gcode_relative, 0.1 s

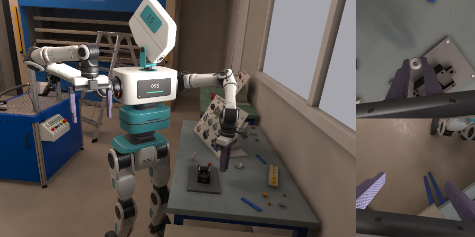R 284 -370 325, 0 0 -100, 0 100 0, 128. L 562 142 81, 2 0 -100, 32 -95 0, 25. Base. Camera 1260 -650 678, -76 56 -33, 57 82 6

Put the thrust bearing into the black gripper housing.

T2 G91 G1 X-16.1 Y-15.2 Z6.9 A-0.2 B-0.1 C7.9 S0.4
